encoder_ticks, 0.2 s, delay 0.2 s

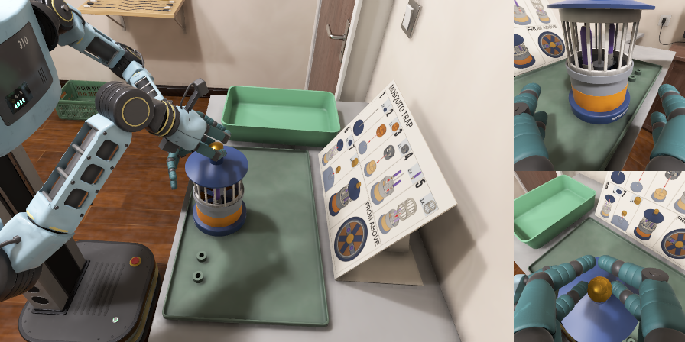R joints 47 38 -33 117 -123 77 -78, 546 -89 240, 58 50 -64, 65 -76 -1, 1, tips 18 -11 127, 19 6 126, -19 20 131, -19 -20 130. L joints 24 42 -58 114 -161 13 -67, 482 -20 83, 59 -78 -21, -80 -60 0, 112, tips 19 72 127, 19 -72 128, -19 -71 128, -19 72 128. Torso joints 701. Base. Camera 629 -642 673, -1 73 -68, 100 4 4
2582,2481,1669,3385,645,2923,1165,1,18,-11,127,19,6,126,-19,20,131,-19,-20,130,2317,2522,1386,3340,212,2191,1289,112,19,72,127,19,-72,128,-19,-71,128,-19,72,128,701,0,0,2048

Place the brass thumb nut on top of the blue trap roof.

2571,2485,1667,3387,640,2913,1163,3,18,-14,128,19,9,127,-19,8,127,-19,-8,126,2318,2521,1386,3339,213,2191,1289,112,19,72,127,19,-72,128,-19,-72,128,-19,71,128,701,0,0,2048
